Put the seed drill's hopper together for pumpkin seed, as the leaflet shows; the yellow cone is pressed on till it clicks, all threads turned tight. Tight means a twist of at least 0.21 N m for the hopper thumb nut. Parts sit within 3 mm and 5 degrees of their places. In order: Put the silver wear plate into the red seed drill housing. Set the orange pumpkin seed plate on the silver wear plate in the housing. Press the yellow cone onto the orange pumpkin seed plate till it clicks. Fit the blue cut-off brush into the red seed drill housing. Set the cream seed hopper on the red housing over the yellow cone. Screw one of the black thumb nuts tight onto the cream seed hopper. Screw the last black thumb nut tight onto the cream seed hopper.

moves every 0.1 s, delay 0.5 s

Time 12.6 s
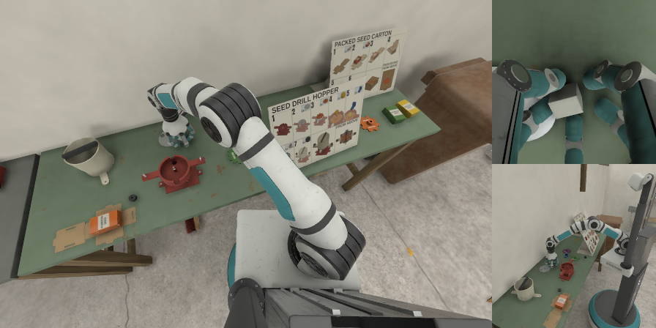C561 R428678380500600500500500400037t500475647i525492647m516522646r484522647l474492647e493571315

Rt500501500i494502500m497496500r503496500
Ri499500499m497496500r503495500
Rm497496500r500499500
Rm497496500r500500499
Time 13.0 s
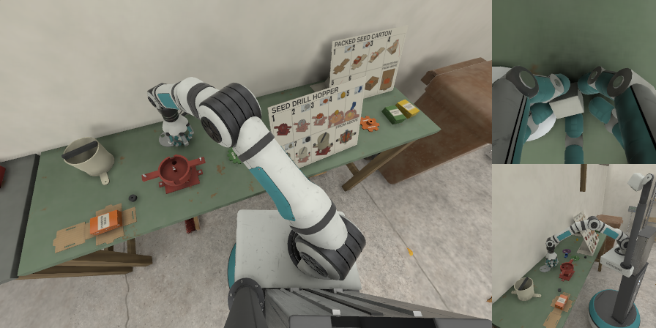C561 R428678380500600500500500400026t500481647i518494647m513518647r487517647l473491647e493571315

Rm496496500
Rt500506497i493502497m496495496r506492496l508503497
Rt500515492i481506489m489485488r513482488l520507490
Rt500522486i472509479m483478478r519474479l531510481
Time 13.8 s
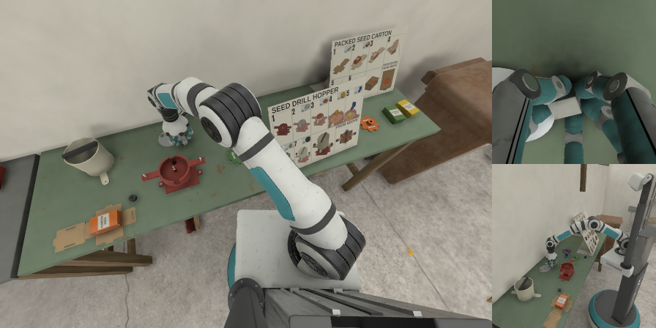C561 R428678380500600500500500400015t500482647i513496646m508510647r490513647l474491647e493571315

R501494499m487486487r512480485
R501485499
R501473498501501501500
R499467493505504506500t500518489i479505485m485484485r514477482l527508484
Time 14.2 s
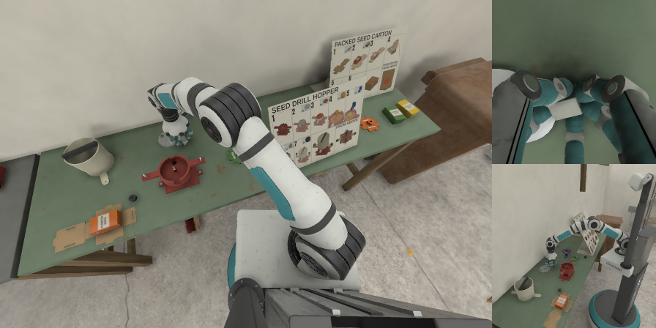C561 R428678380500600500500500400013t500484646i512497645m508509645r492513646l475492646e493571315

R497470485510508513500t500517490i480504487m486485487r513478484l525508486
R497475478514511517500t500520488i476506483m484482483r516475480l529509482
R498477472514514521500t500522486i474506481m482479480r517473477l532510479
R497477467513516524500m482480480
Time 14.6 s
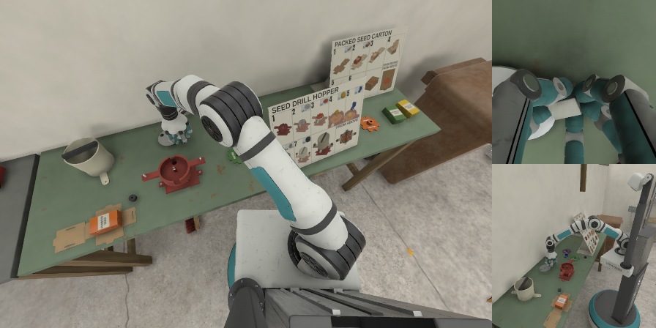C561 R428674380500600500500500400013t500484646i511497645m508509645r491512646l475491646e494569314

R500475459508519523500
R503475450500519520500
R507476445493519514500
R510479444488518508500
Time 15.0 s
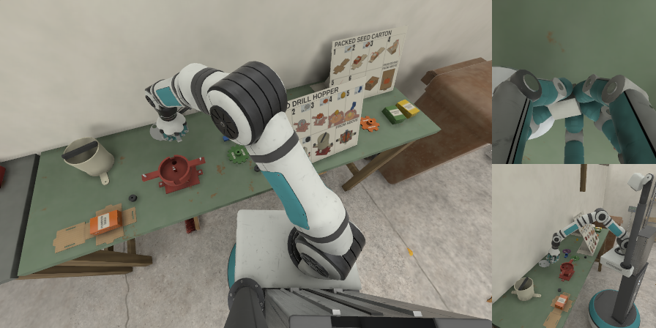C561 R426662374482597517485515402012t500484646i511497645m507509645r491512646l475491646e501554304

R513482445485517500500i474505481r516472476
R517484445482516492500
R520487446481516484500
R521491448481515479500m483481481
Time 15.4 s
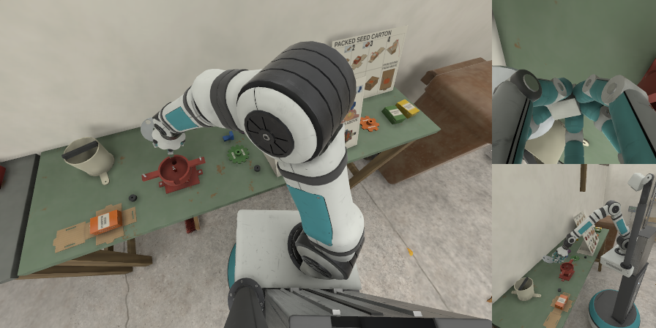C561 R425652355460586533454512412012t500484646i511497645m507509645r491512646l475491646e514538288

R518501459484512480500
R512513473490508485500
R507514487495504492500m483482482l533510478
R503506496498501497500
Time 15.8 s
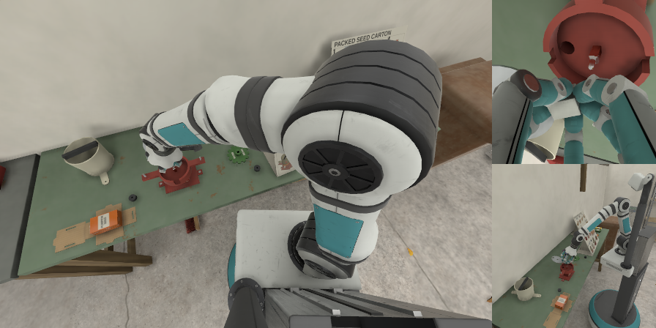C561 R431645331471593522433496426012t500484646i511497645m507509645r491512646l475491646e523531276

hold
hold
Ri475504482
R500500500
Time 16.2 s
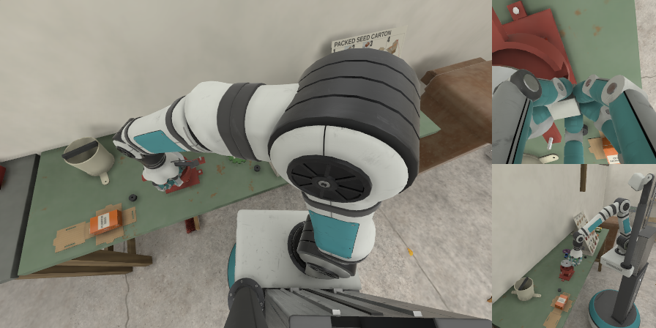C561 R438648315497600506421501439012t500484646i511497644m507509645r491512646l475491646e520532274

R500502501
R500503502
R501504502
R501504500t499522485i475503482m483483483r517472475l533511477
R501504499501500500500
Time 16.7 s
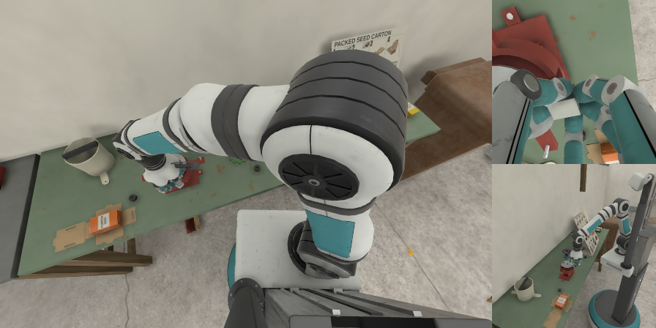C561 R438648315498600504421501439012t500484646i511497644m507509645r491512646l475491646e519533275

R501504499
R501504500
R501504500
R501504500
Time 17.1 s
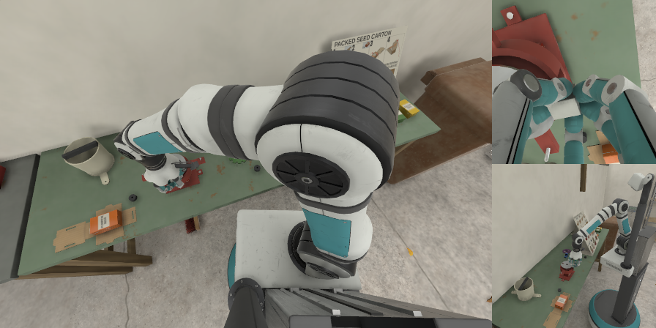C561 R438650315498600504421501439012t500484646i511497645m507509645r491512646l475491646e518533276

R501503500
R502502500t499522486i475503483m483484484r516471475
R503501500
R501500500
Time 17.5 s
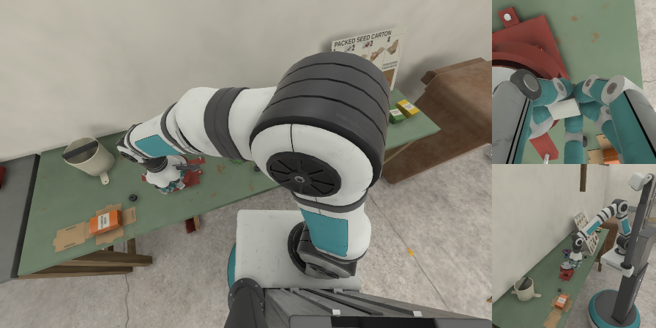C561 R438653315499600505421502439012t500484646i511497644m507509645r491512646l475491646e516534276

R499500500
hold
R500500499
R500499498
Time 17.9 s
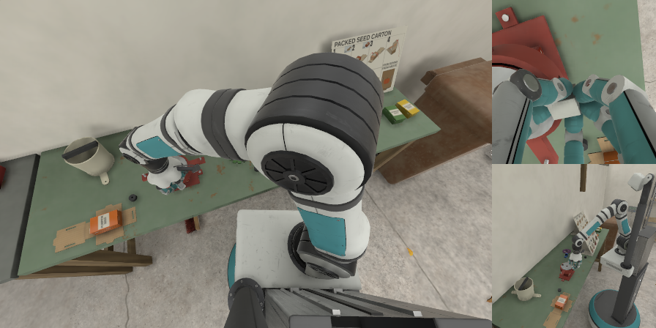C561 R438655315499600505421502439012t500484646i511497645m507509645r491512646l475491646e516534276

R501500498t499522486i475502483m484485485r517471474
R502500498
R503500499
R503500500
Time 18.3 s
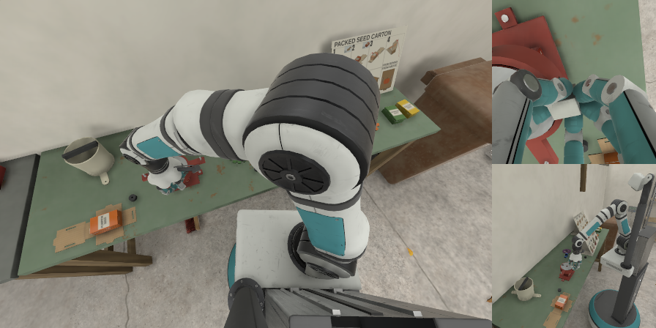C561 R438655316499600505421502439012t500484646i511497645m507509645r491512646l475491646e515534277

R502500501
R501501500
R500503500t499522485i476501484m484486486r516470474
R500504500
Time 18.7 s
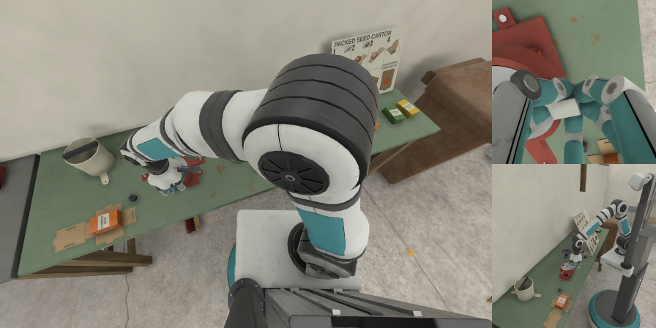C561 R438656315499600505421502439012t500484646i511497645m507509645r491512646l475491646e515534277

R500503500
R501502499t499522486
R501503499
R501503499
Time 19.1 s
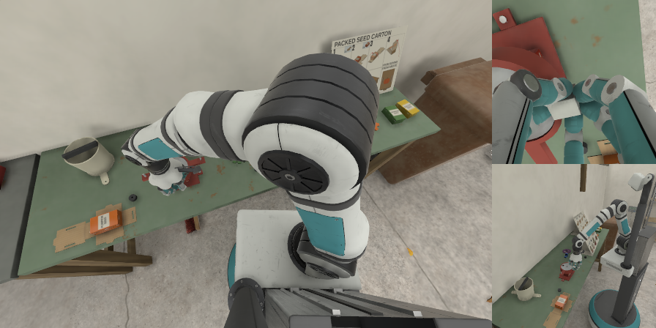C561 R438656315498600505421502439012t500484646i511496645m507509645r491512646l475491646e515534277

R501503500
R501503500
R501503500
Rt499522486m484487487
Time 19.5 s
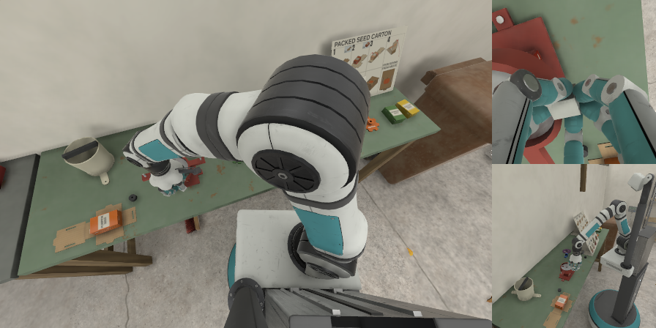C561 R438659315499600505421502439012t500484646i511496645m507509645r491512646l475491646e514535277

hold
hold
Rt499515492i484502491m490491493r512479485l523507487
Rt500504498i496500498m497498498r503494497l506502497
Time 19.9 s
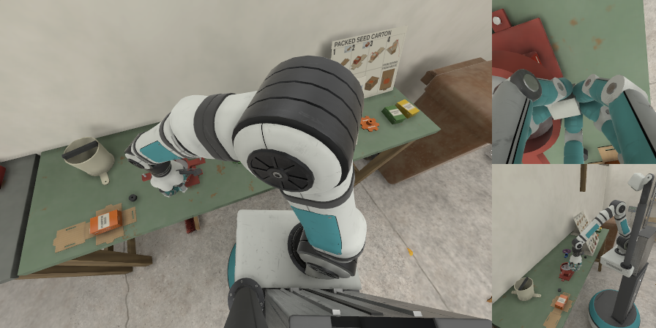C561 R438661315499600505421502439012t500484646i511496645m507509645r491512646l475491646e513536278

R502498499t500499500i501500500m500501500r499500500l499500500
hold
R501497500t500500499m500501499r500500499
R501494500t500500499i501499499m500501499r500500499l500500499
R501481500t500497499i503498499m502503499r498502499l498499499
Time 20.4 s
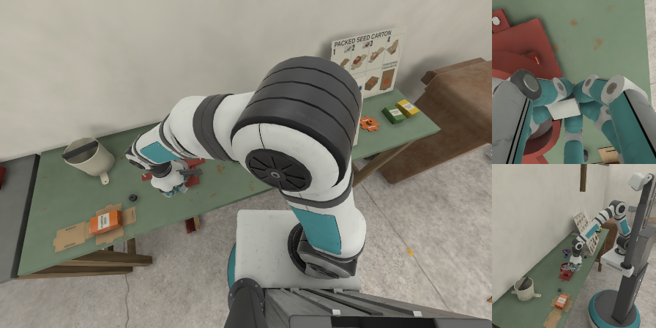C561 R438661315498600505421502439012t500484646i511496645m507509645r491512646l475491646e512536278

R501467499t500492499i512496500m507510500r494508499l494498499
R501452499t500488500i516495501m510514501r492511500l490497500
R501442501500500501500t500490501i514495502r493510501
R505440506501502503500l495499501
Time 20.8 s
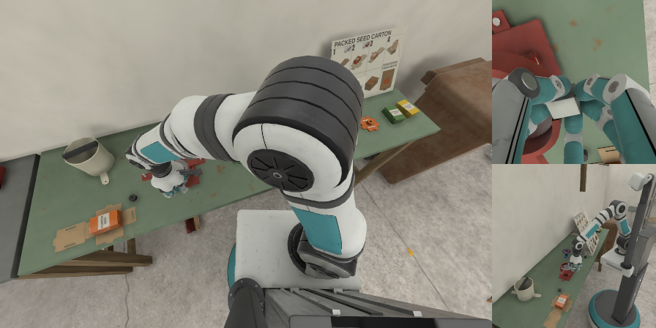C561 R438660315498600505421502439017t500481647i513496645m508510646r490514647l472490647e513536278

R511444513503505506500i504499501m502503501l499500500
R521456527507510513500l502501500
R530469540510514519500l503501500
R536475545511516519500l503501500
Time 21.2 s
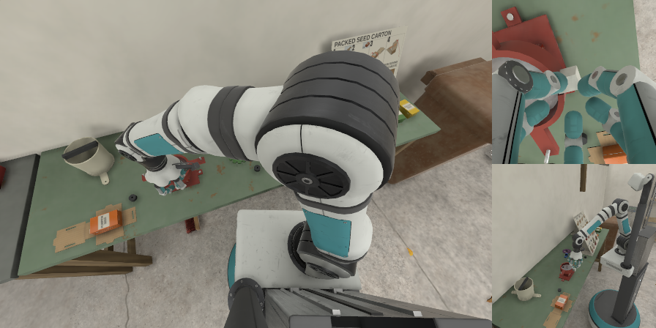C561 R438647315498600505421502439032t500474646i521493645m513518645r485519645l468489646e519533275

R537476545511517517500l503501500
R538478544509518513500l503501500
R541479542507518509500l503501500
R543480541504518506500l503501500
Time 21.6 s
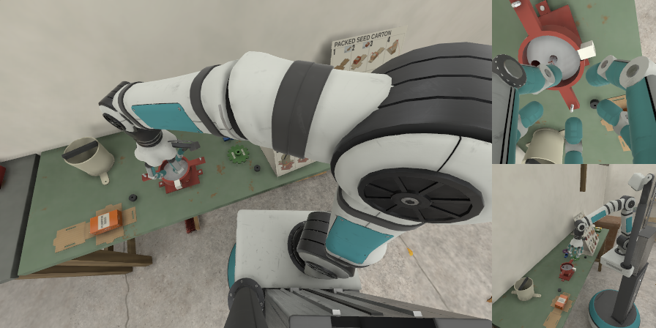C561 R442624322488599511416496445046t500469647i530490646m519525646r481525646l463488647e535528268

R544481541502518503500
R545482540500518502500l502501500
R546482539499518501500
R548481536500518501500
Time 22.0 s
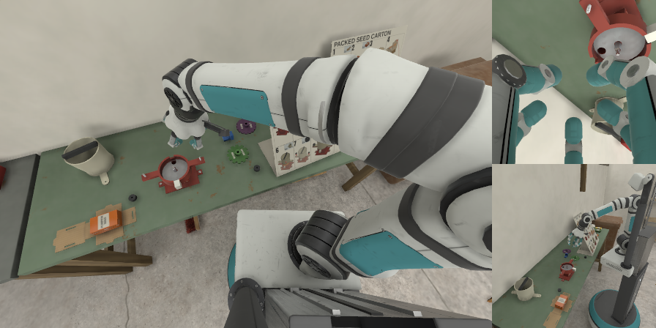C561 R457613342469590531408480466046t500469647i530491646m519525647r481525646l467489647e550527259

R550482533500517502500
R553482529500517502500
R554482526501518502500
R556482523501518502500
